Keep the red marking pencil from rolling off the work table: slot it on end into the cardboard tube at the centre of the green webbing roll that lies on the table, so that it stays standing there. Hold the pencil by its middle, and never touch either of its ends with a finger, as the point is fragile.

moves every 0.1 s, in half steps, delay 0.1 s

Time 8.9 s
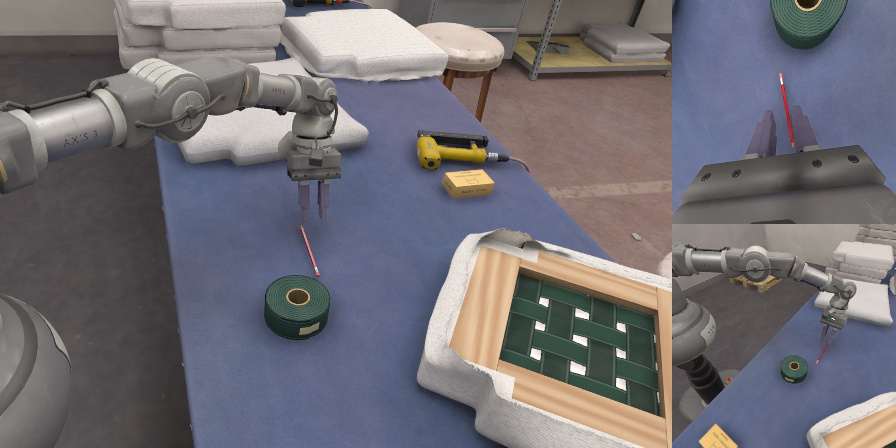C537 R508679484509595469403500475026e451600439

Re498506499
Re498510499
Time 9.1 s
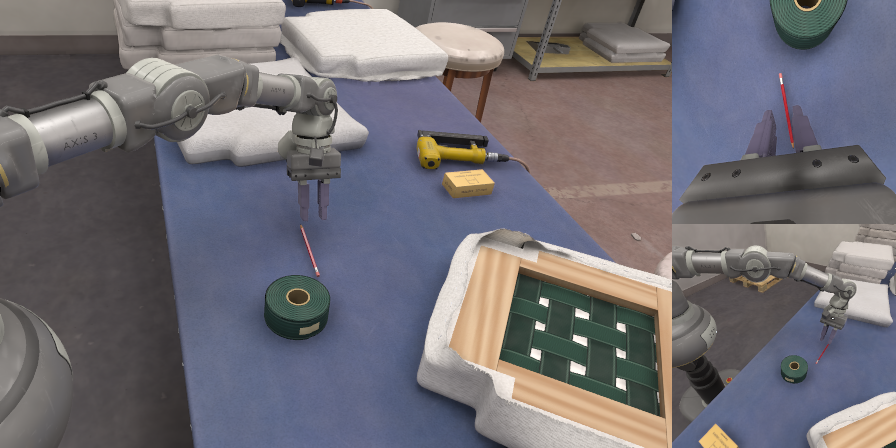C537 R508679484509595469403500475026e451600439

Re497514498
R500498500e498516496
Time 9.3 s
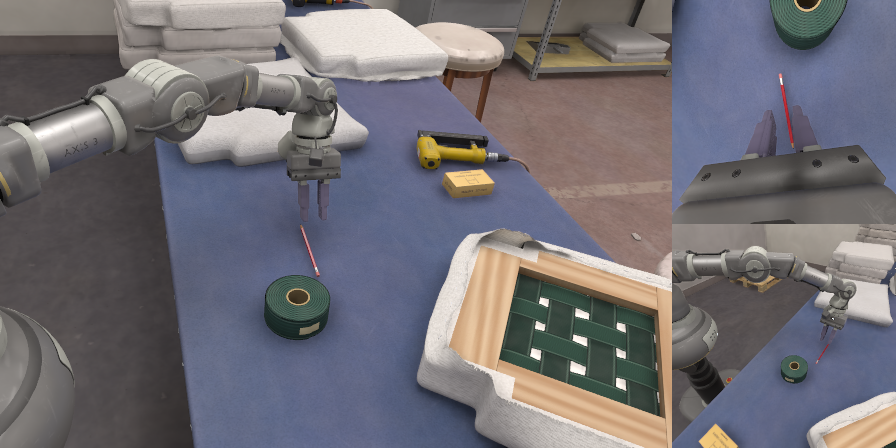C537 R508679484508595469403500475026e451600439

Re498518496
Re498520496
